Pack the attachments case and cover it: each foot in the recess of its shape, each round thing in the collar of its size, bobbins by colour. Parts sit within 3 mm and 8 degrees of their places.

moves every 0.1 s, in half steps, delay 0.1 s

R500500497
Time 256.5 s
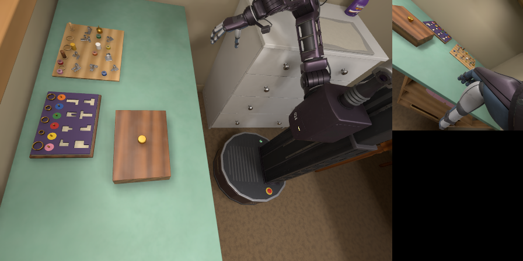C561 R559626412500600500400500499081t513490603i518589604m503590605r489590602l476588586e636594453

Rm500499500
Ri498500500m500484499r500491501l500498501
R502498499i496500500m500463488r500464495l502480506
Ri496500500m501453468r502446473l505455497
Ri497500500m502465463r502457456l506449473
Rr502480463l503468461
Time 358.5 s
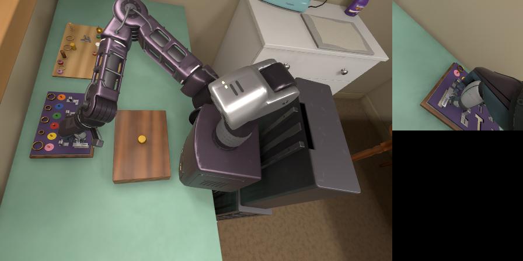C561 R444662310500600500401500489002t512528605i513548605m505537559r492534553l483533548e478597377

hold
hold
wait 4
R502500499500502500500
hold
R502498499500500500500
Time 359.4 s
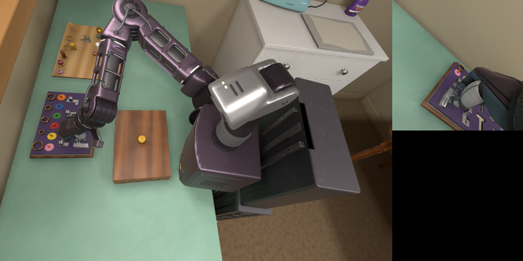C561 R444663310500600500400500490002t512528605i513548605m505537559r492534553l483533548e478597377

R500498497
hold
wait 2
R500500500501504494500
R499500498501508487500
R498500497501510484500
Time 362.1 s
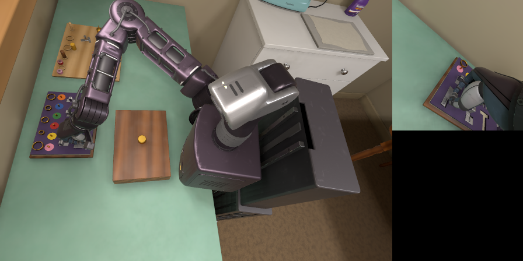C561 R444665310511599500401511496006t512525605i513550606m505537559r492534553l483533548e477597375

R498482504i500507500m500500502r500500502
R492466513l500500501
R479466542t500500499l500500501e529480533
R463474571500500503500m500500501
R454484593501498504500
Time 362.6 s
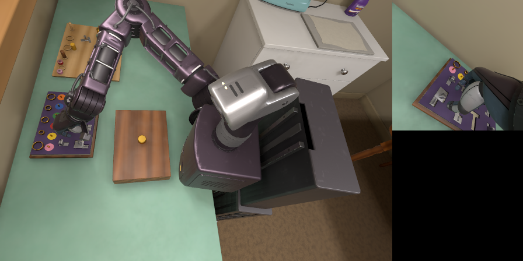C561 R441660316511599500401511496017t513519605i513559606m505537561r492534555l482533550e480595378

R451490602501498504500
R449496604501498504500
R449498604499498506500e543514545
R448502605500496507500
R448502605
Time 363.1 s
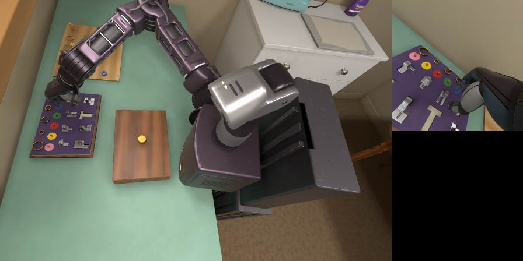C561 R428659342507600500400507494017t513519604i513559606m505537562r492534555l482533550e491598392

R448506605502498506500
R448506605502498506500
R449510604500498507500
R451516600499498506500e502520506
R454522590501498504500
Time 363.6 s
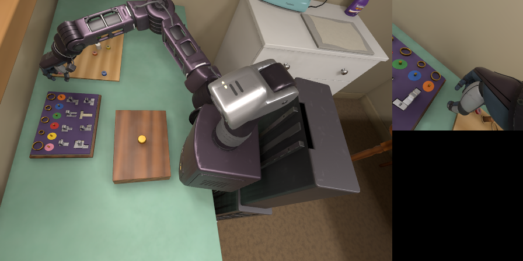C561 R414661369502600500400502491017t513519604i513559606m505537562r492534555l482533550e497603398

R461526573502498506500
R476530545
R491528521
R499522506
R502514499
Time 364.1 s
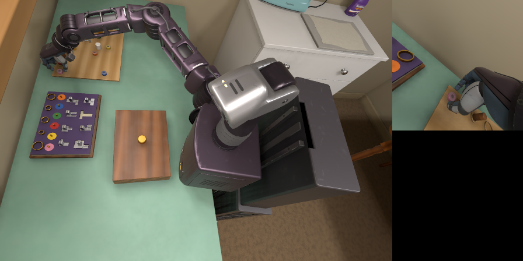C561 R407668382500600500400500490017t513519604i513559606m505537562r492534555l482533550e495609398

hold
hold
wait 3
R502500499t500504501i500494500
hold
Rt500504500i500494499
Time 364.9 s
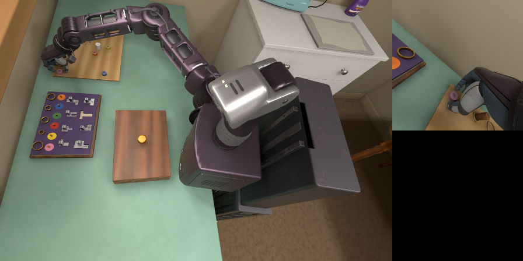C561 R407669382500600500400500490016t513519604i513558606m505537562r492534555l482533550e494610398

Rt500506500i500493500
hold
R502500499500498500500t500501500i500498500
R502500499t500504498i501496498m500500499l500500499
R502498499m500500498r500500498l500500498
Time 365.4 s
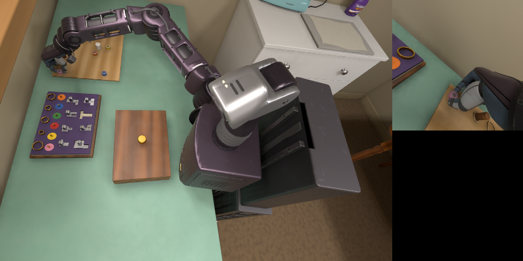C561 R407669382500600500401500490008t513524605i513552606m505537562r492534555l482533550e494610398

R502488496t500507499i501493499m500500497
R503474490i501494499r500500498
R506464471500492500500
R512460449500484500500
R516466427502472499500e499480496
